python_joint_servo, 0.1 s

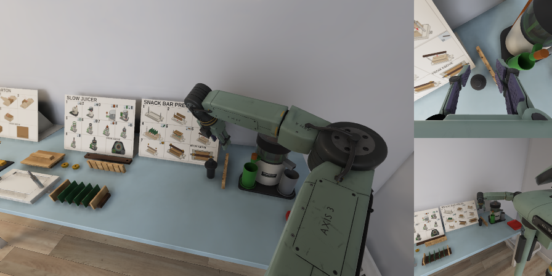R joints 19 110 -87 99 -98 92 94, 765 243 193, 46 -12 -88, -25 -97 0, 52. Torso joints 619. Base. Camera 235 39 605, 73 36 -58, 45 -90 0
arm.servo_j([0.330, 1.914, -1.523, 1.720, -1.715, 1.605, 1.647])
arm.gripper.move(0.052)
torso.move(0.619)
base.move(0.000, 0.000, 0.000)

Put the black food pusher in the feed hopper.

arm.servo_j([0.364, 1.902, -1.524, 1.835, -1.777, 1.533, 1.593])
